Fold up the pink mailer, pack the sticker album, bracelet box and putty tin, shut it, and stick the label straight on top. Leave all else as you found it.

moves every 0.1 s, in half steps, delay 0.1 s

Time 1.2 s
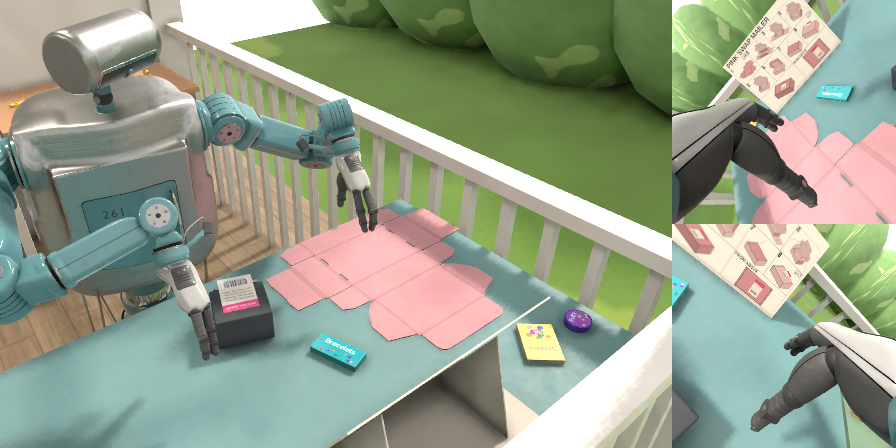C533 R435681437500600500549500413096t515488623i521606624m504606625e358648428 L508667514500600500452500588096t515512623i521394624m504394625e485664591

hold
R500494500e498480497 L500494500
R501480502e496444493 L498480501e500484500
R498462501e493414495 L499464503e500470500
R498450501e493402500 L499452503499500498500e503458501
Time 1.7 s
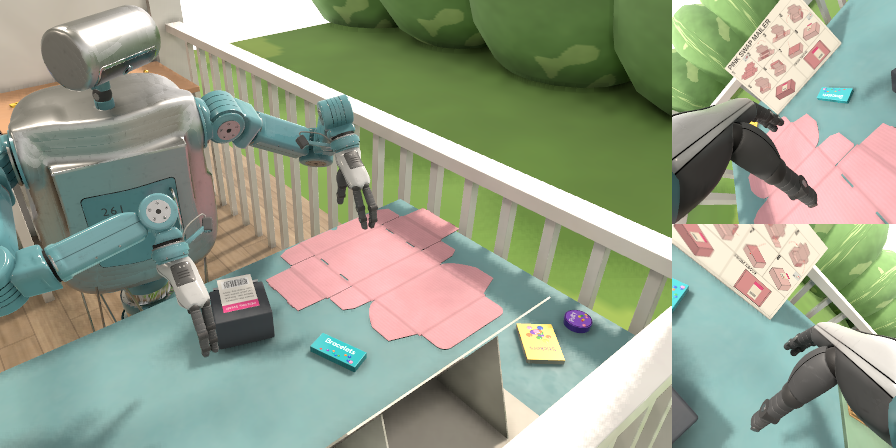C533 R435678438500600500549500413096t515488623i521606624m504606625e358642427 L508664514500600500452500588096t515512623i521394624m504394625e485662591

R500446500500500500500e493406504 L500448500e505452501
R500452500e494420506 L500452500e505452501
R500460500e493434508 L500458500e501458502
R500464500e493438508 L500464500e499458503
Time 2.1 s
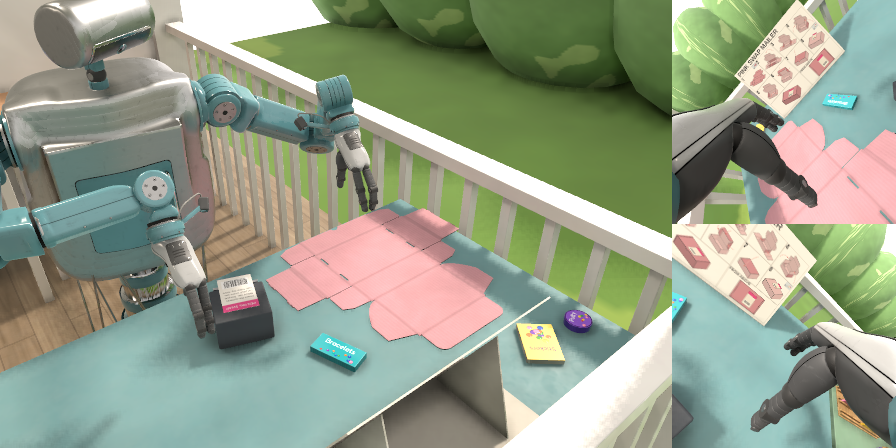C533 R435667438500600500549500413096t515488623i521606624m504606625e357622428 L508653515501600499452501588096t515512623i521394624m504394625e486652591

R500462500e494438510 L502462499e499458503
R500464500e494438510 L501464497e499458503
R501472497e497442511 L501472497e495462503
Re498458508 L500488500501500502500e495478503
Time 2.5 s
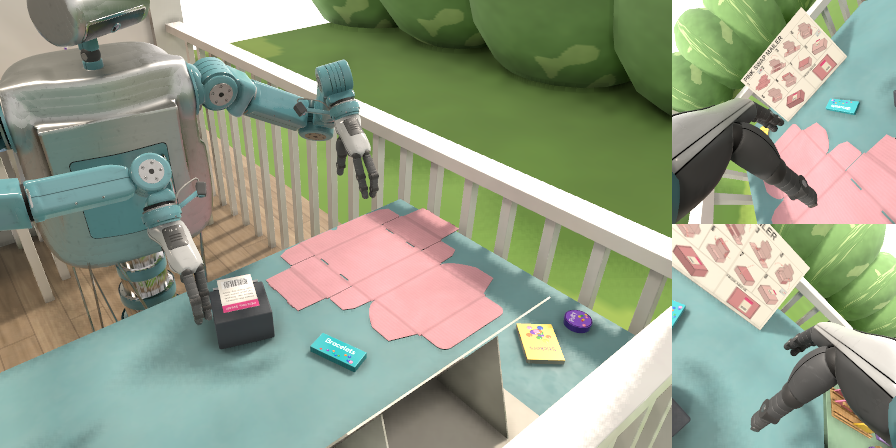C533 R435659437500600499548500413096t515488623i521606624m504606625e356609430 L508645514501600499452501588096t515512623i521394624m504394625e486643591

L500498500e497494499
hold
hold
hold
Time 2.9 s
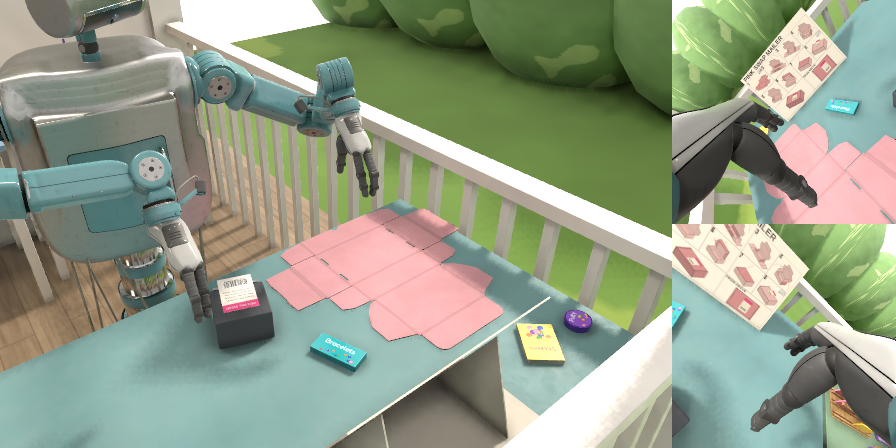C533 R435659437500600500549500413096t515488623i521606624m504606625e355604431 L508645514500600500452500588096t515512623i521394624m504394625e485640592

hold
B498504501
B493512503
B487522505
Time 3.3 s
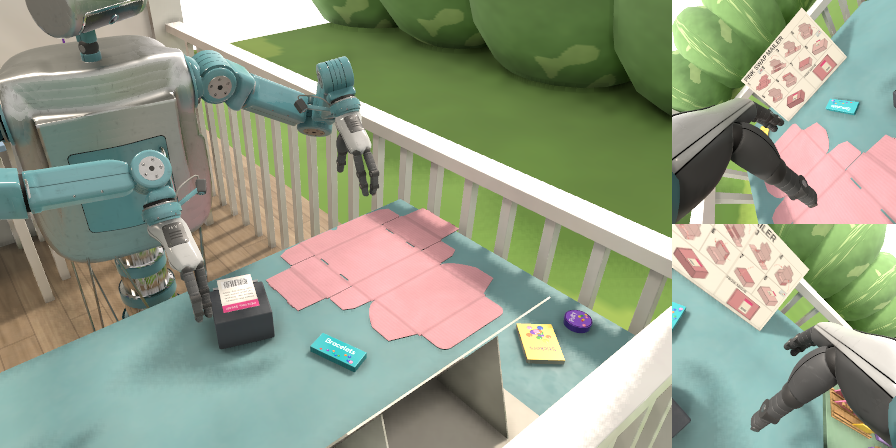C533 R436659438500600500549500413096t515488623i521606624m504606625e356604432 L508645515500600500452500588096t515512623i521394624m504394625e486640592

B481531507
B477539509
B473545511
B470550512
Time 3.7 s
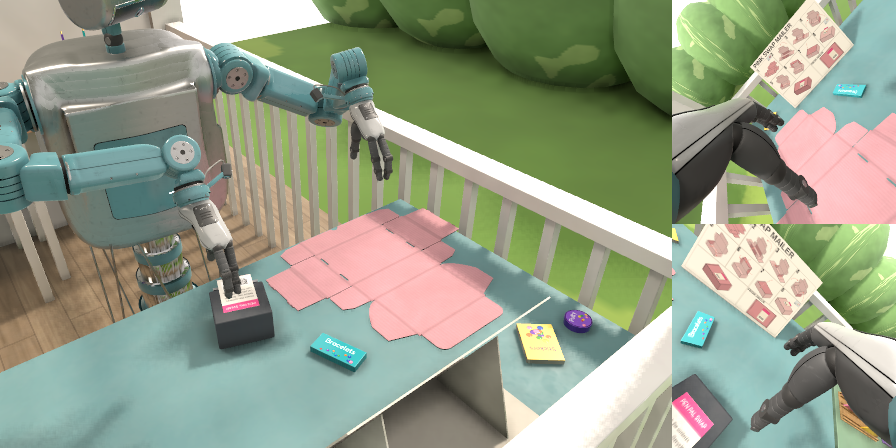C533 R447659455500600500551500414096t515488623i521606624m504606625e366604444 L518645534500600500450500586096t515512623i521394624m504394625e492640608

B468553513
B467555513
B467554513
B469552512
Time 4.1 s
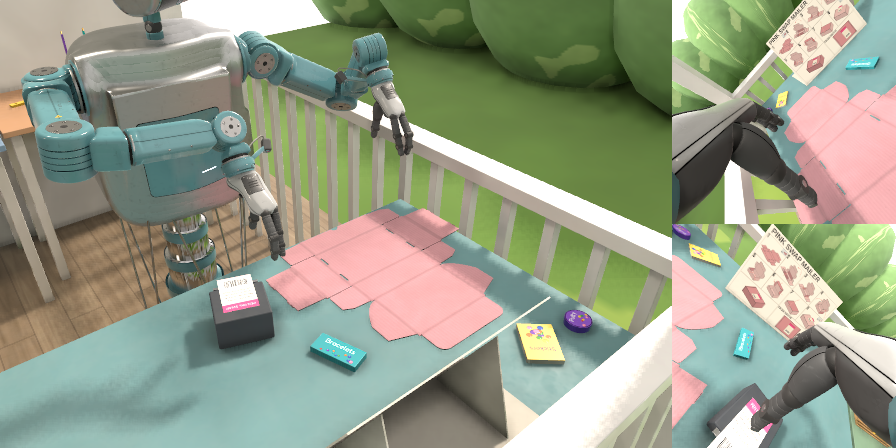C533 R465659483500600500554500416096t515488623i521606624m504606625e383604468 L532645565500600500446500584096t515512623i521394624m504394625e503640637

B472548511
B475542510
B479535509
B484527507
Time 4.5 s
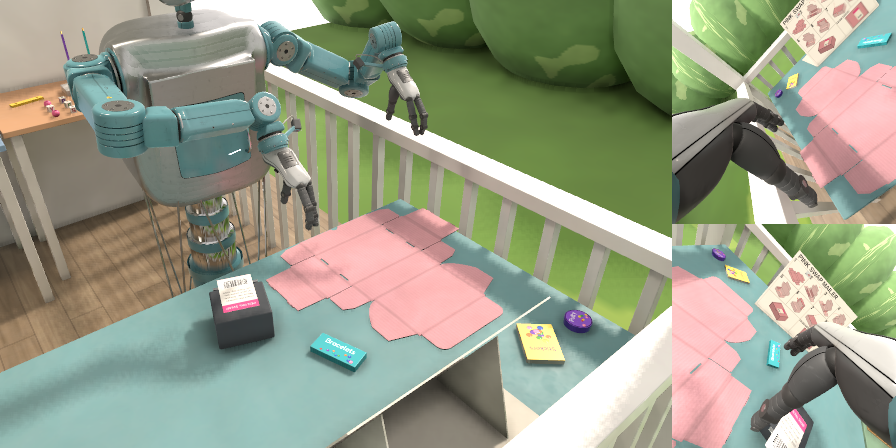C533 R479659508500600499557500418096t515488623i521606624m504606625e398604491 L543645592500600500443500582096t515512623i521394624m504394625e512640663

B489518504
B495508502
hold
hold
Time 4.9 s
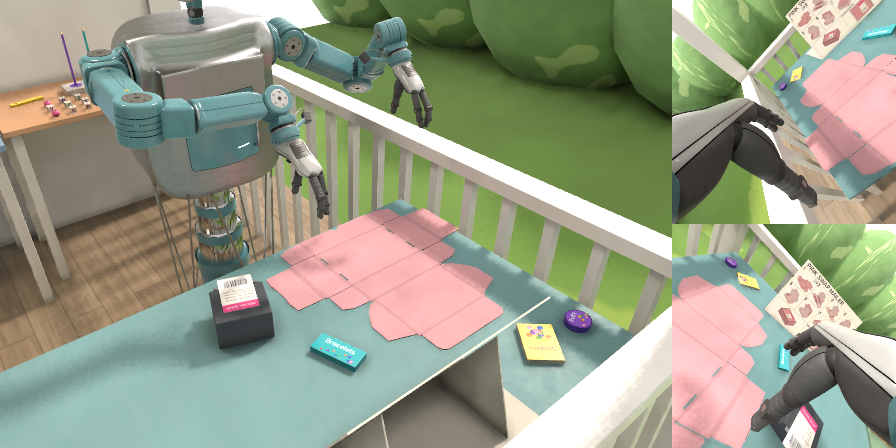C533 R483659516500600499558500419096t515488623i521606624m504606625e404604500 L547645600500600499442500582096t515512623i521394624m504394625e515640674

hold
hold
hold
hold
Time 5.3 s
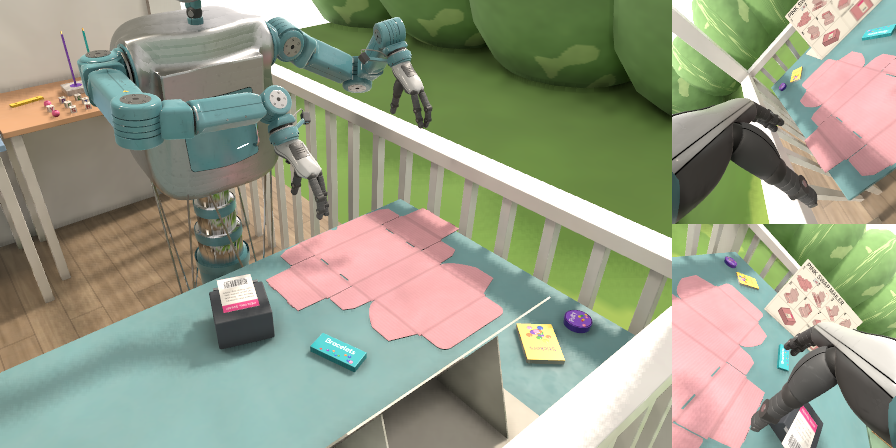C533 R483659515500600500558500419096t515488623i521606624m504606625e404604500 L546645600500600500442500582096t515512623i521394624m504394625e515640674

hold
R501502502502500499500
R502506508506502499500
R502514520517504497500e500506500
R505520534528506496500e497508499
R508526546537508493500e497514499
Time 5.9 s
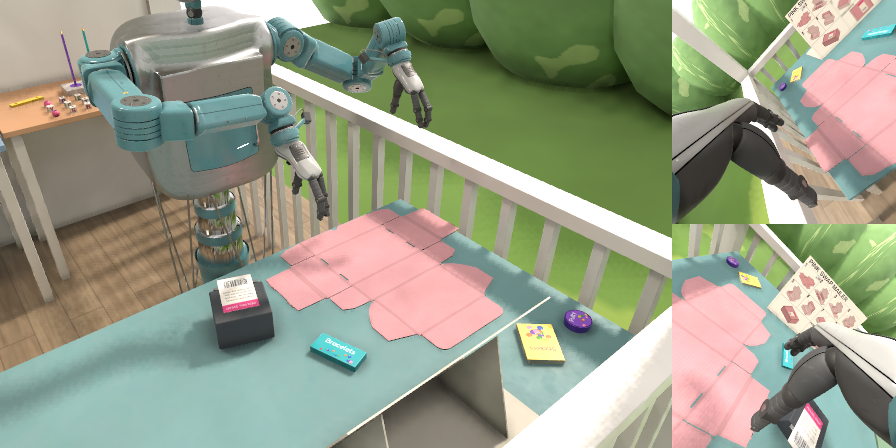C533 R483660518501600506557504418096t515488623i521606624m504606625e404605500 L546645600500600500442500582096t515512623i521394624m504394625e515640674

R511528560548512491500e495520499
R513528571559518490500e495524499
R516522581568526491500e492528498
R517512587578532492500e493534500
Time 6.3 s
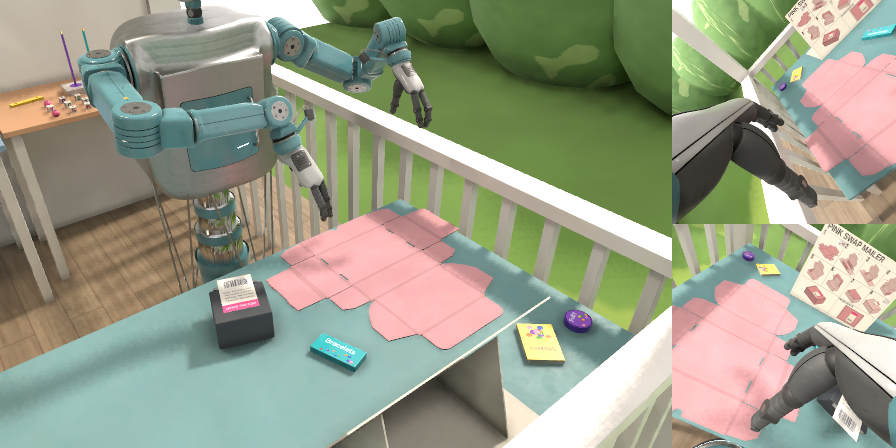C533 R486666531509592539550529419096t515488623i521606624m504606625e403608500 L546645600500600500442500582096t515512623i521394624m504394625e515640674

R524498590588538493500e488536500
R531482586598546495500e488538500
R539464572605556498500e487542501
R546452552613564504500e483546503
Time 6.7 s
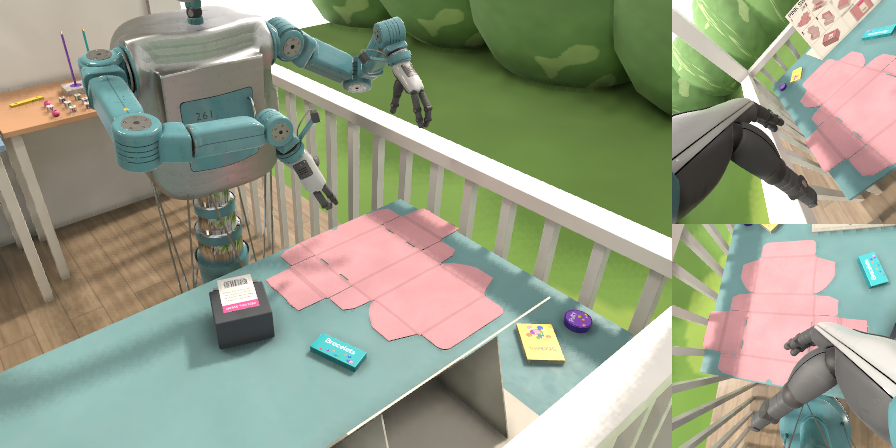C533 R492664552531551580532574441096t515488623i521606624m504606625e402616500 L546645600500600500442500582096t515512623i521394624m504394625e515640674

R552444523621570509500e482546505
R557442491625574514500e481548506
R554444462628576519500e480546505
R542452441629572523500e477542504
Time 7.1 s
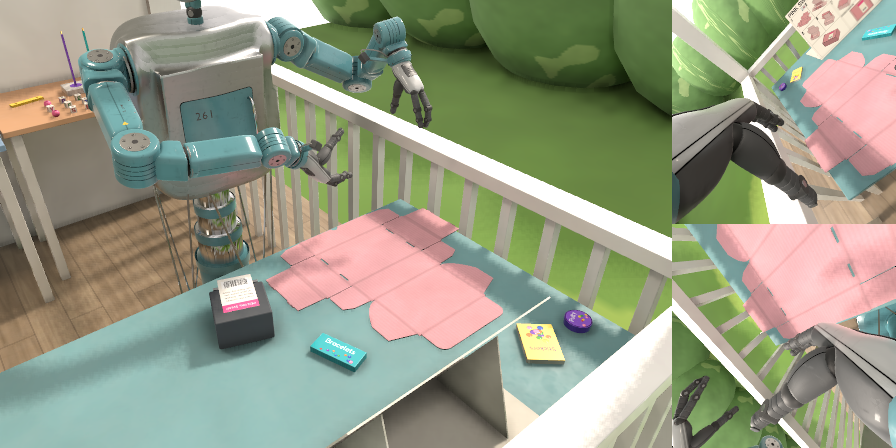C533 R505650558572483568512599511096t515488623i521606624m504606625e398625501 L546645600500600500442500582096t515512623i521394624m504394625e515640674

R530468428627570524500e475536505
R518492414624568528500
R507522404624568531500
R494554400621570534500
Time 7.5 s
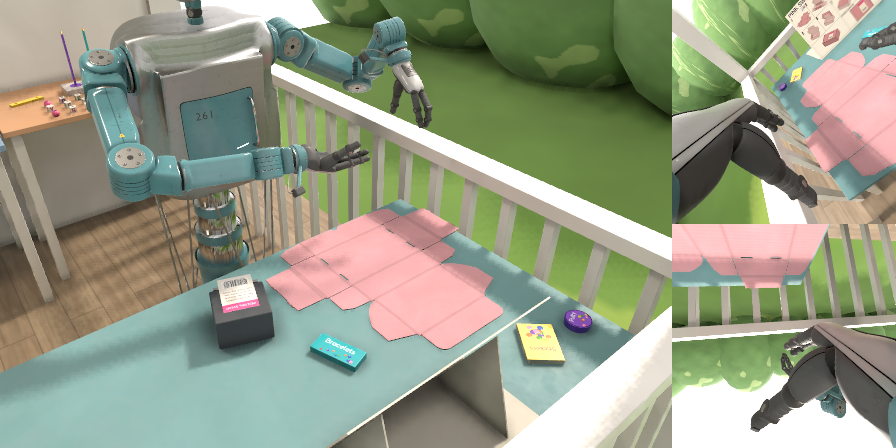C533 R513643539595469493523554581096t515488623i521606624m504606625e394633502 L546645600500600500442500582096t515512623i521394624m504394625e515640674

R477582407618572536500e477534508
R461604419612572539500e475536509
R447608431610572539500e477528508
R442586439605574534500e482518505
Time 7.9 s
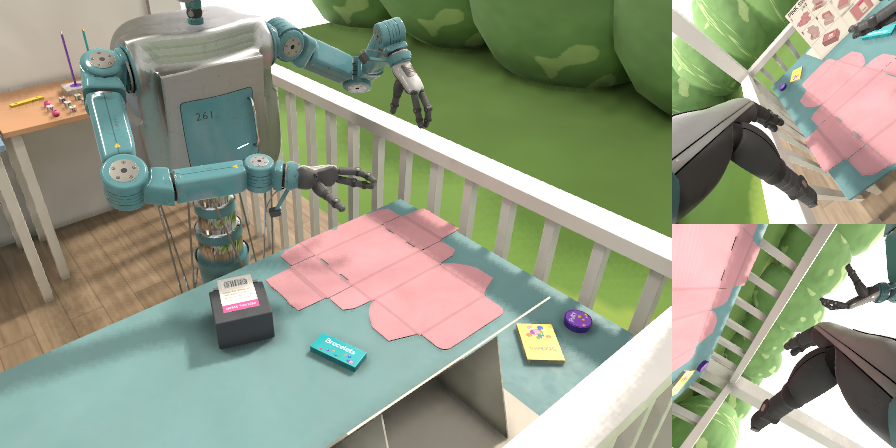C533 R508661517576527441564490576096t515488623i521606624m504606625e389640503 L546645600500600500442500582096t515512623i521394624m504394625e515641674

R443556445601574528500e486512503
R446534457595574522500e489508501
R444524474588570521500e491506500
R444520491581562521500e493504500
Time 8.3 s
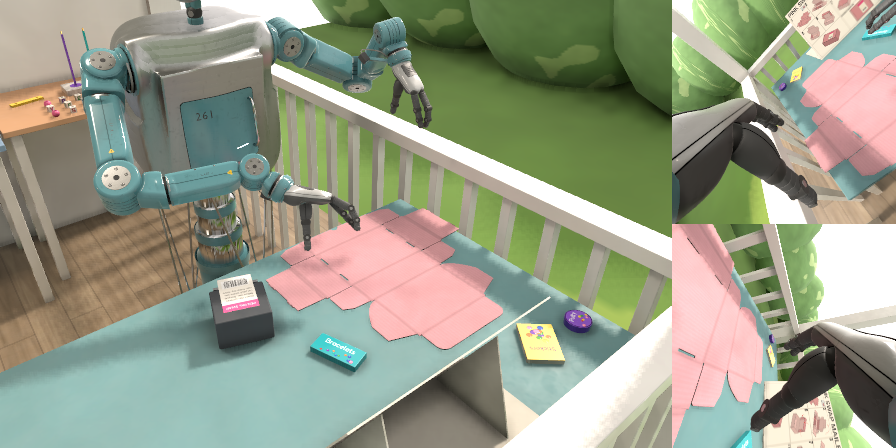C533 R494677506532583455595470513096t515488623i521606624m504606625e385643504 L546645600500600500442500582096t515512623i521394624m504394625e515640674

R446516503572554521500
R449508511565548521500
R453502518556542521500
R458500519549534521500
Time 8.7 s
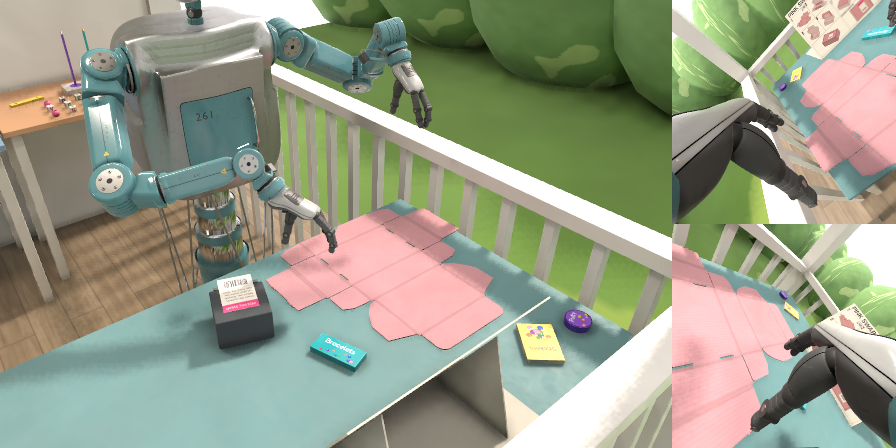C533 R481681508508600499592493461096t515488623i521606624m504606625e383644504 L546645600500600500442500582096t515512623i521394624m504394625e515640674

R465496520539526517500
R472494516531520514500
R477494513523516512500
R484496509514510508500
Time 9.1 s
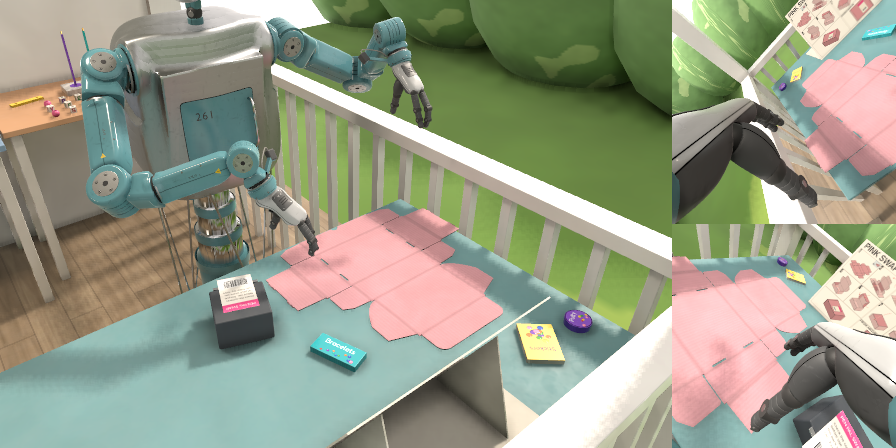C533 R473680513498596529581519444096t515488623i521606624m504606625e382645505 L546645600500600500442500582096t515512623i521394624m504394625e515640674

R493498504507506505500
hold
hold
R502510499 L506524490500500504500
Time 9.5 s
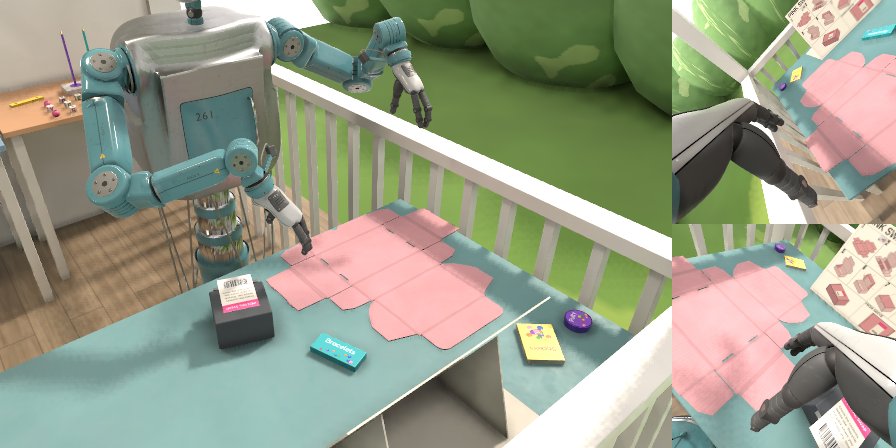C533 R470680515496593536576527441096t515488623i521606624m504606625e382645505 L546645600500600500442500582096t515512623i521394624m504394625e515640674

R502522499 L510552478500498509500
R502534496 L515580466503498514500
R504538495 L517598458503498517500
R504542495e497508506 L518606455502496520500
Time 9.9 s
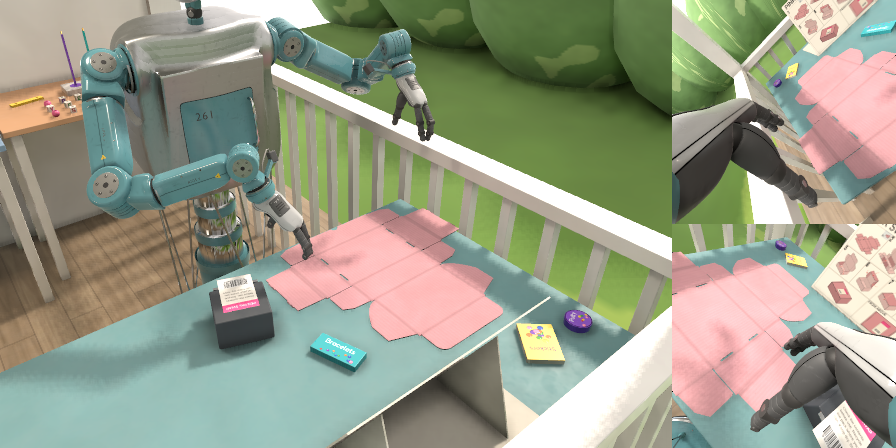C533 R471684514496593536576526441096t515488623i521606624m504606625e382647506 L548655596494600501442495581096t515512623i521394624m504394625e515642673

R504544495 L518608455502496520500
R503544494 L520608454504496519500
R504542495 L520608454501496518500e500538444
R504542495 L520608454501496518500e497542437
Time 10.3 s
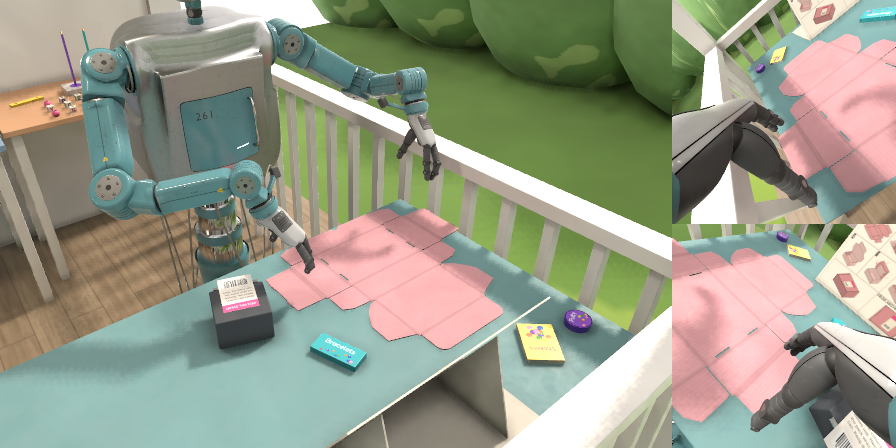C533 R472693513496593536576526441096t515488623i521606624m504606625e382649508 L552678586479598504441484579096t515512623i521394624m504394625e516646666

R504542495499498498500 L518604455501498518500e496536433
R504534495 L515586462502498515500
R502526496 L511566471501498511500
R499514498 L507536484
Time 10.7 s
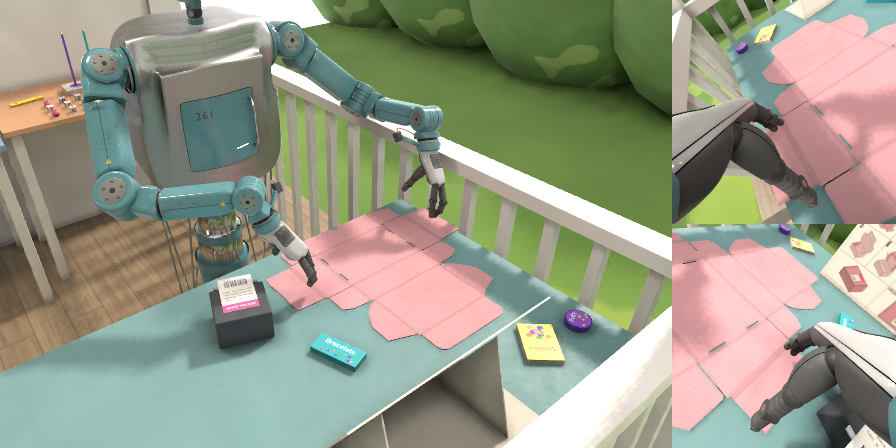C533 R473702512496593536577526442096t515488623i521606624m504606625e382651510 L555699577465594505442475578096t515512623i521394624m504394625e516653652

R500504500 L501512495
hold
hold
hold
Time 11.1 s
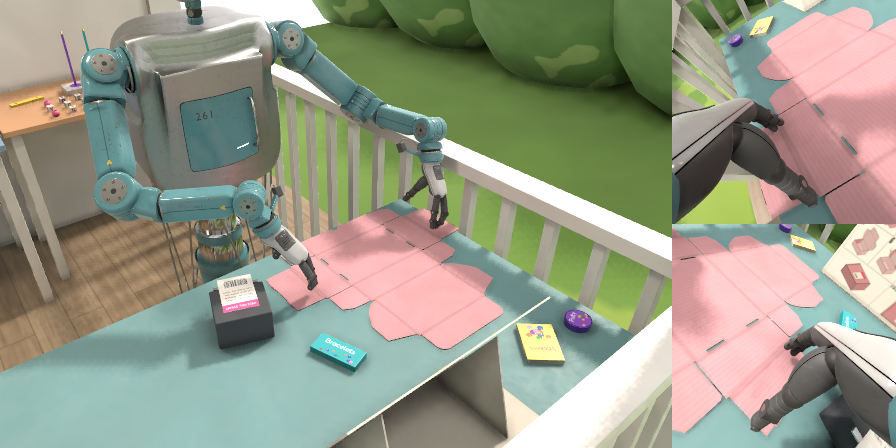C533 R473704512496593536577526442096t515488623i521606624m504606625e382652510 L556704575464593505443474578096t515512623i521394624m504394625e516655649

Lt517491502i501493497m500497500
Lt548461497i502480490m500484497
Lt559431479i504471482m500471491
Lt537412459i505469476m500463482
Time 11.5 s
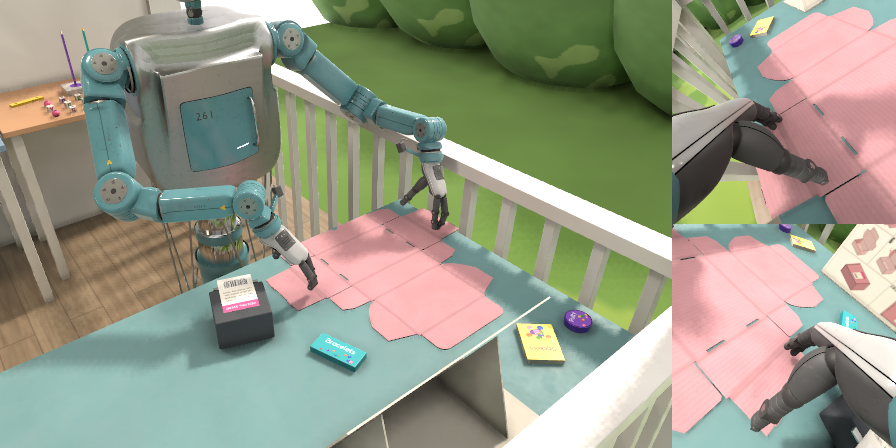C533 R473704512496593536577526442096t515488623i521606624m504606625e382652510 L556704575464593505442474577093t549491624i522382619m504383624e516655649

Lt498421455i503481482m500471481
Lt481450470i502491490m500485489
Lt482476485m500493493
Lt490491495i501497496
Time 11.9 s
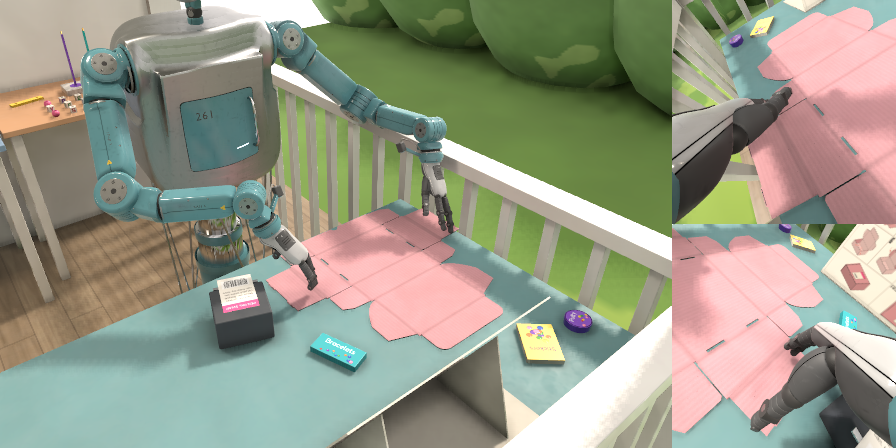C533 R473704512496593536577526442096t515488623i521606624m504606625e382652510 L556704575464593505442474577032t564402577i526360601m504349605e516655649

Lt493496499
Rt517509502i501507497m500503500 Lt496498500
Rt548539497i502520490m500516497
Rt559569479i504529482m500532489 Li500497496
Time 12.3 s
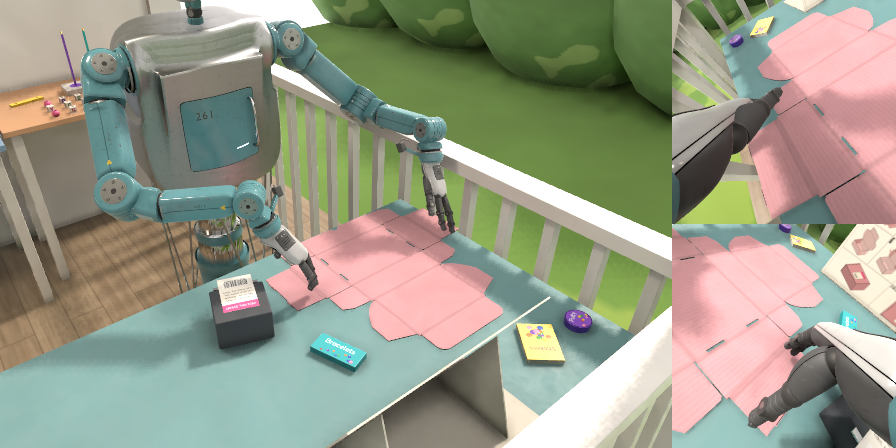C533 R473704512496593536577526442096t525492625i522609623m504608625e382652510 L556704575464593505442474577028t556396574i527360601m504347602e516655649

Rt537588459i505531476m500533485
Rt498579455i503519482m500528481 Lt501500500
Rt481550470i502509490m500515488
Rt482524485m500509492
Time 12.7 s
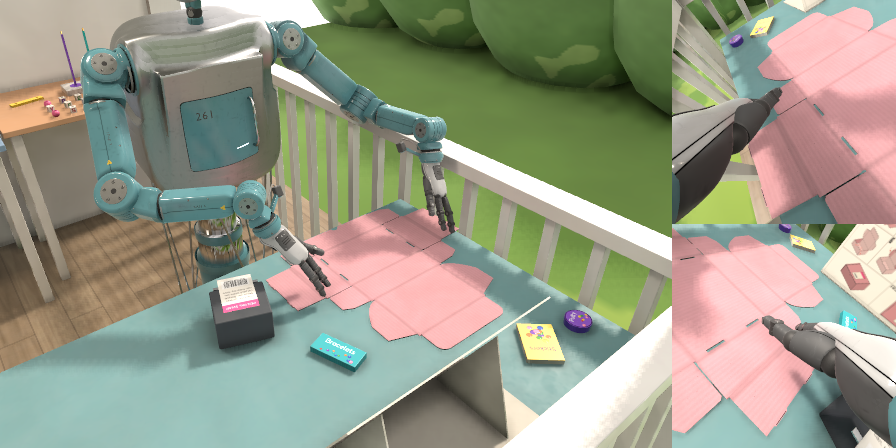C533 R473704512496593536577526442041t572588584i526640601m504648607e382652510 L556704575464593505442474577028t556396574i526360601m504347602e516655649

Rt490509495i501503496 Lt497499500
R500504500t493504499 L500504500t496499500
R498522501t496502500 L499522503t497499500
R496542505i500503496 L499540505t501500500
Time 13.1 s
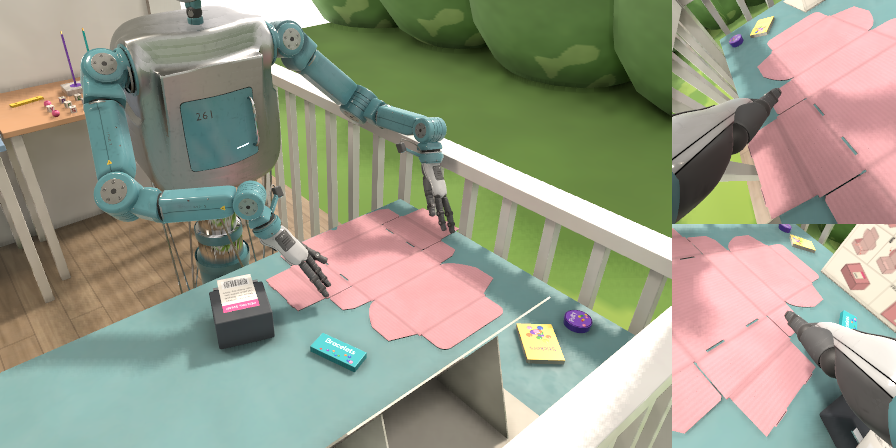C533 R473704512496593536577526442028t557603575i527640601m504653602e382652510 L556704575464593504442474578027t554395574i526360601m504347602e516655649

R498542508 L494542506
R500532512 L490532503
R501516518500500500500t501500500 L482518505t501501500
R496508525m501501499 L475508509
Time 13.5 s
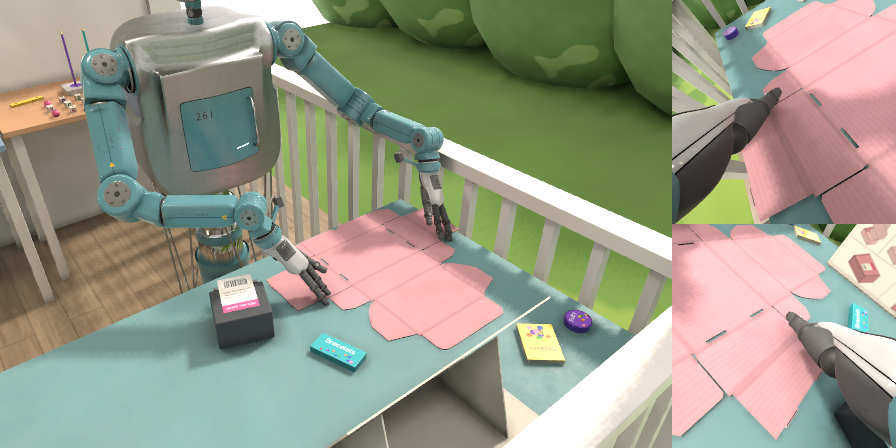C533 R472712514496593536577525442028t556604574i526640601m504655601e382655513 L554712576464593504442474577028t555396574i526360601m504345600e514657649

R484506537 L466506522m501502503
R469504546t498500500m501499501 L462504538502502503500
R456502553t499500500 L457502550502504503500m500504505
R450502554m500497503e455512502 L452502553t499499500m500505506
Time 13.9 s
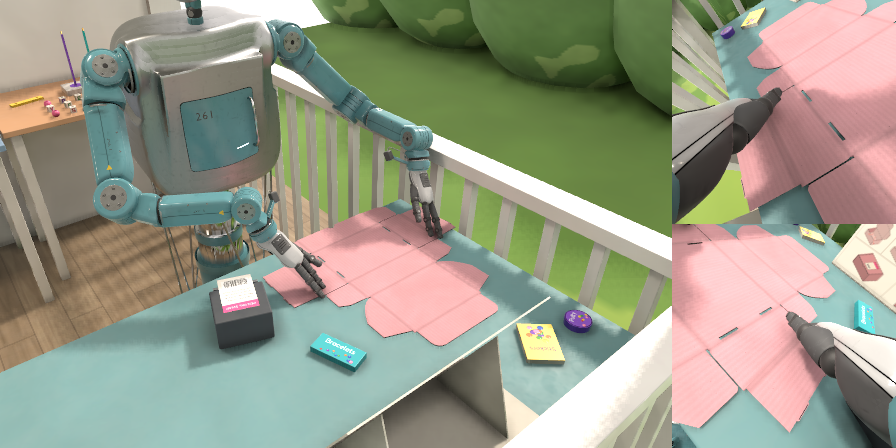C533 R468712522497593535577525441030t555604574i526640601m505657598e379657515 L548712581465593504443475578030t556397574i526360601m505343598e510658656

R444502551m499497504 L446504551503504501500m499505506
R439502542m499495505 L442504547504504502500m499505505
R433502524m499494506 L437502531502504503500
R432502506 L435504514502506503500t501500500m499505505
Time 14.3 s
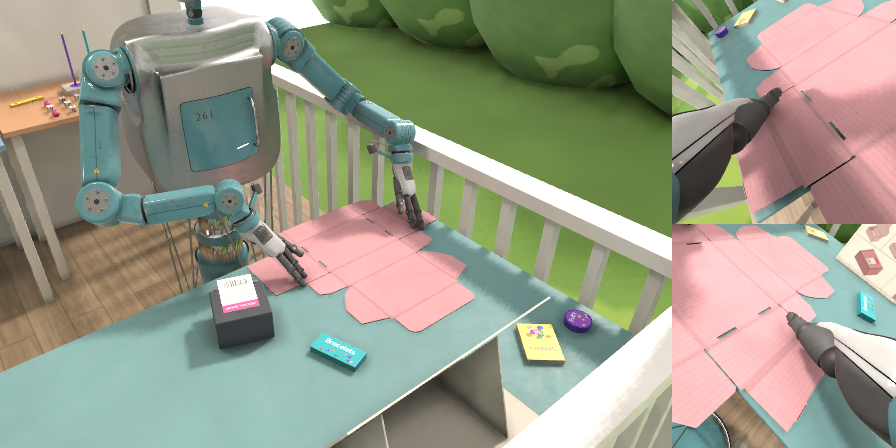C533 R456712531497594535577525441029t555604574i526640601m505655600e368660516 L536712591465594505444476579028t556396574i526360601m505345600e504656669

R430504487m499495505 L432504493503506505500m499504505
R432504477m498497503 L434504480505506504500m500505505
R443504473 L441504478504506502500
R458504478m497498503 L455504482m501505506
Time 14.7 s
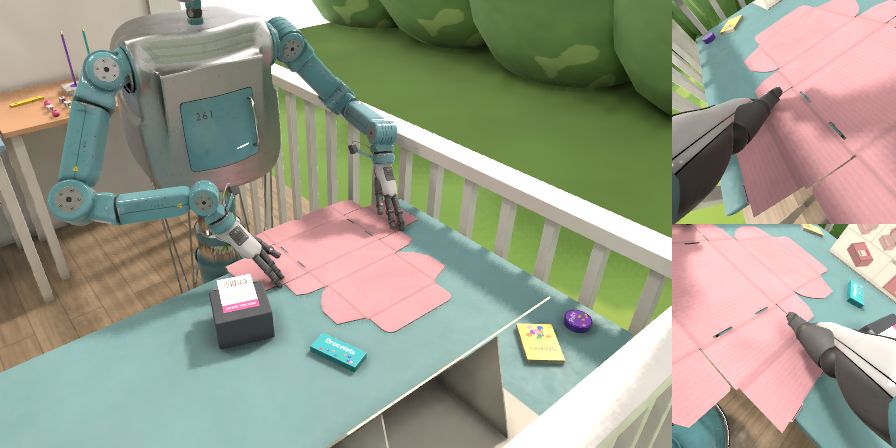C533 R442712528497594535577524442028t555604574i526640601m506653602e354658515 L523712589466594506447476581028t556396574i526360601m503346601e499657673

R476502486m496498503 L475504489t499500500m502504505
Lm502505506
R497504499m496496505
Rm496496504 L496504500
Lm502505505
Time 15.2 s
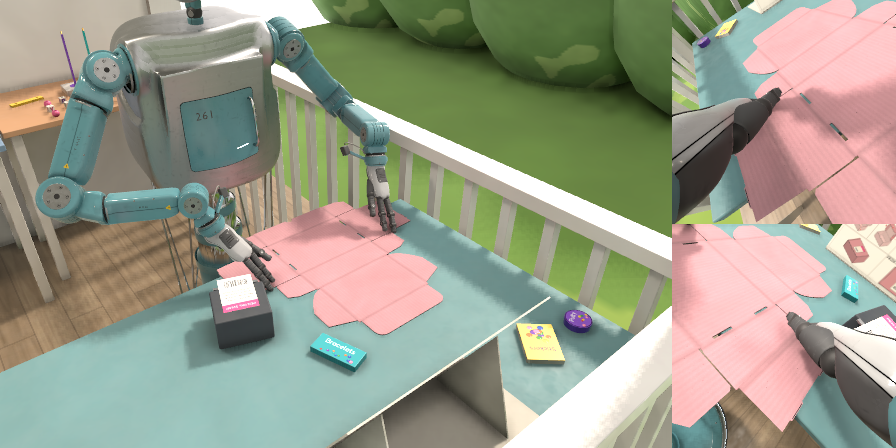C533 R439712526497594535578524442028t555604574i526641601m505653602e348655514 L519712587466594506448476582028t555396574i526360601m503347602e497659672

R493504495 L492506498
R487504494m496497504 L487506494m503504505
R486504492m496496504 L484504493m503505505
R489502493m496497504 L486502492505504504500m502505505
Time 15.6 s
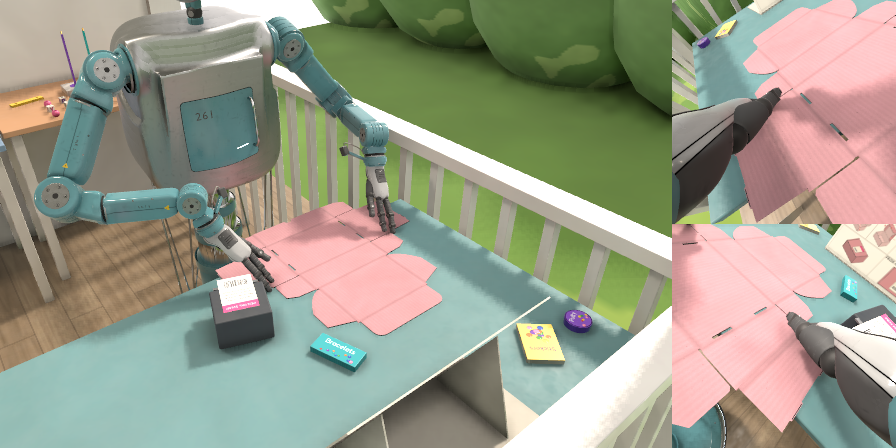C533 R438712526497594535578524442028t555604574i526641601m505653602e347655514 L518712587466594506448476582028t555396574i526359601m504347602e497659672

R494484497502496503500 L497486490
R498466508498490501500e502482483 L510472485503506501500m501504505
R501472534491472496500m499499501 L533474477498512492500m501501502
R501492562486452492500m502502497 L550488471494520485500m499497497
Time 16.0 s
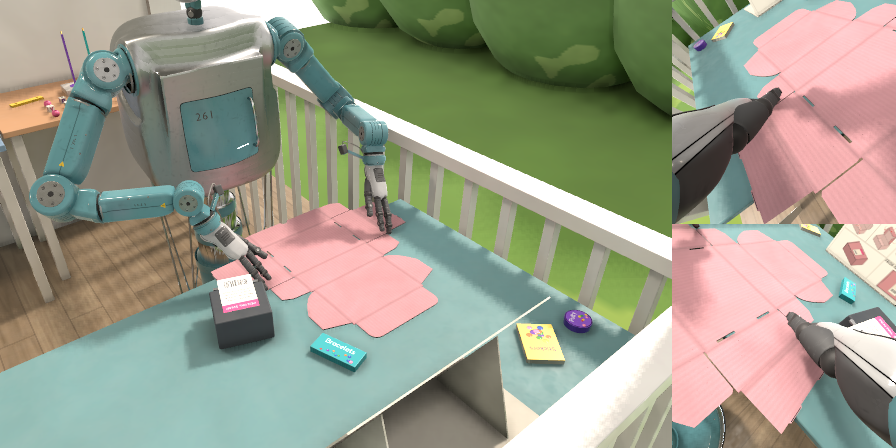C533 R436708525496594534580524445027t555604574i526641601m501650606e346653512 L518709584466594507450475583026t555396574i526359601m506351606e499659670

R501506578483442491500m503503496 L563500466493524479500m499496495
R500510581482440489500 L570506462492526474500
R499512579481440488500 L572508461490528474500m499498498
R499512579481440488500 L570508462490528474500
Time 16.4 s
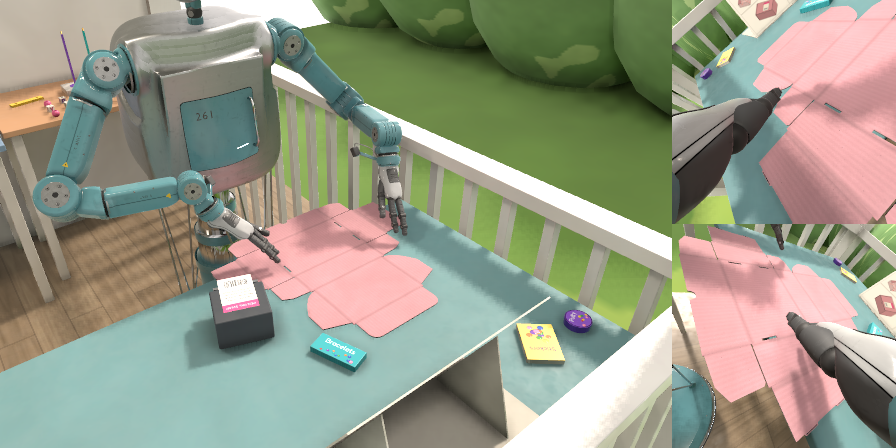C533 R436709540491598520597513478028t555604574i526641601m504653602e348654512 L532708577481598507461486591028t555396574i526359601m505348603e506658663

R497512580482438489500 L570510462489528472500
R496516574482442489500 L570510462489528472500
R498528552489460493500 L560514468489526476500
R500536528494480497500 L549518472488522479500
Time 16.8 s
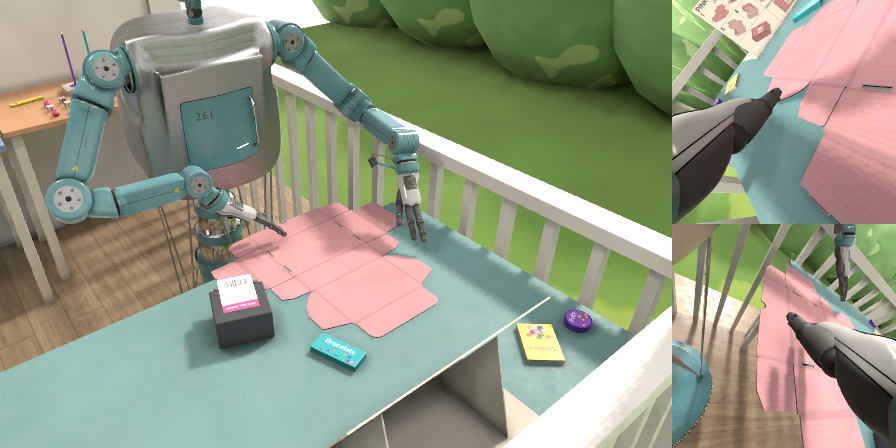C533 R436712556495600502598504521028t555604574i526641601m504653602e352656514 L548710569502600501480499598028t555396574i526359601m504347602e512656656

R500536512497492499500 L536526475486522480500
R499532503e502504503 L530534476486522480500
R500526500e501502502 L528536480486520483500
R500526500e502504503 L522534483487518485500
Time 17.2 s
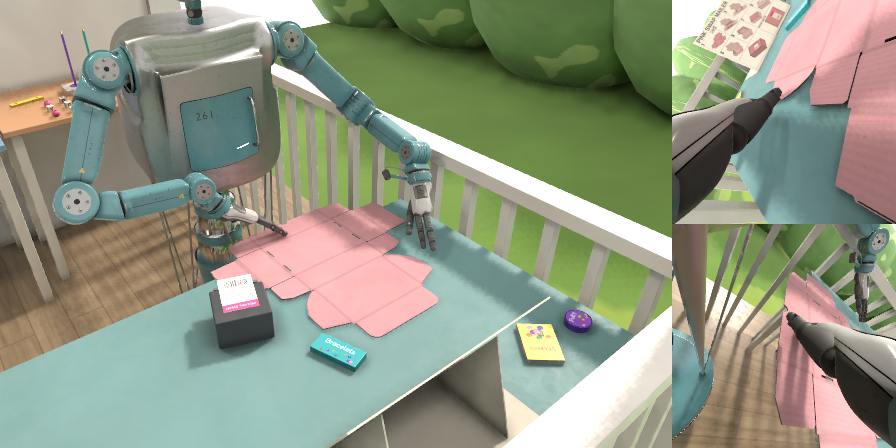C533 R436719560497600498595503531028t555604574i526641601m504654601e353658516 L557716563516598490498510599028t555396574i526359600m504347602e513657650

R500518500 L515520489491510489500
Rm501499502 L505508497497504495500
hold
Rm501498503
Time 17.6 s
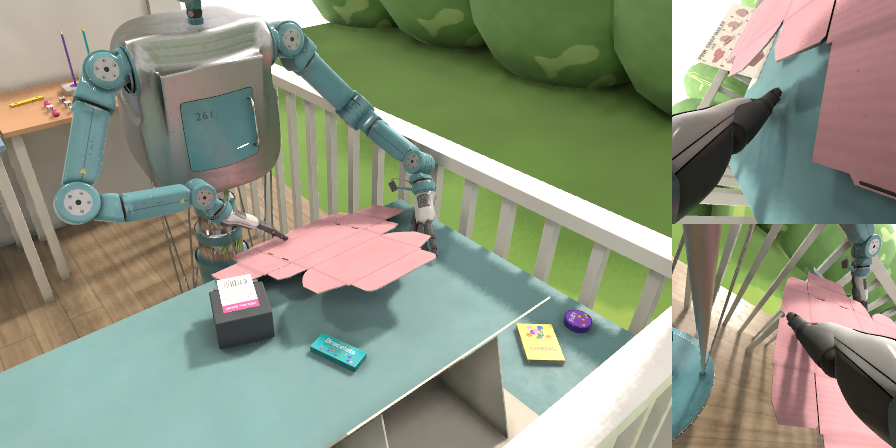C533 R436722560497600499595503531029t555604574i526641600m504655600e353659516 L561720560522596483507516598028t555396574i526359600m504347602e512659646

L499500498500502500500
L493502488498514501500
Rm500497503 L488504475497526502500
L485504469496530500500
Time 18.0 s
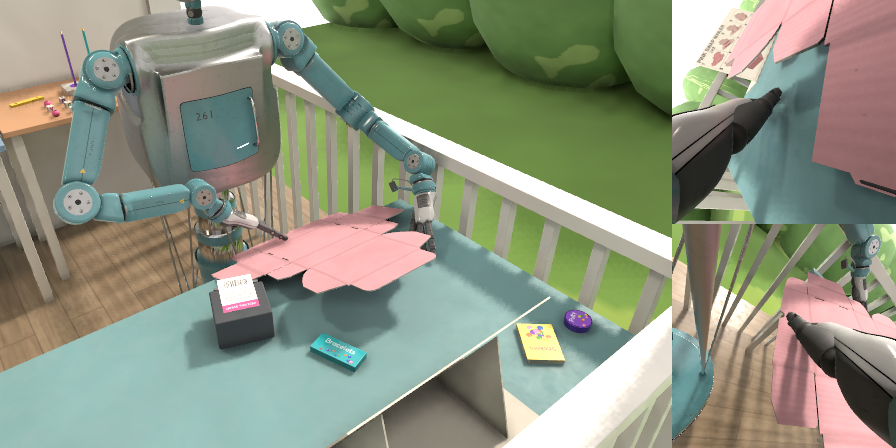C533 R436722560497600499595503530029t555604574i526641600m505654601e353659516 L560720559521596481511517598028t555396574i526359600m504347602e513659645

Rm499498502 L482504469496530500500
L480504470497532502500
L479502468499534503500
L478502469499532503500
